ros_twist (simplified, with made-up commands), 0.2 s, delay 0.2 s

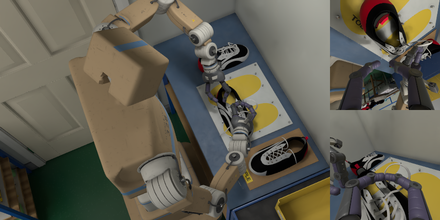R 453 42 105, 53 81 -25, 72 -58 -37, 0, tips 0 -7 131, 0 5 131. L 362 92 123, 0 -55 -83, 79 -52 34, 20, tips 0 18 146, 0 -18 146. Base. Camera 51 -580 1660, 5 43 -90, 92 -37 -12

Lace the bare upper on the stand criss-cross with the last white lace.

right_twist: {linear: {x: 0.002, y: 0.000, z: -0.041}, angular: {x: 0.09, y: 0.72, z: -0.04}}
right_gripper: {position: 0.000}
right_thumb: {thumb_x: 0.000, thumb_y: 0.000, thumb_z: 0.000}
right_index: {index_x: 0.000, index_y: 0.000, index_z: 0.000}
left_twist: {linear: {x: 0.000, y: 0.000, z: 0.000}, angular: {x: 0.00, y: 0.00, z: 0.00}}
left_gripper: {position: 0.020}
left_thumb: {thumb_x: 0.000, thumb_y: 0.000, thumb_z: 0.000}
left_index: {index_x: 0.000, index_y: 0.000, index_z: 0.000}
cmd_vel: {linear: {x: 0.000, y: 0.000}, angular: {z: 0.00}}
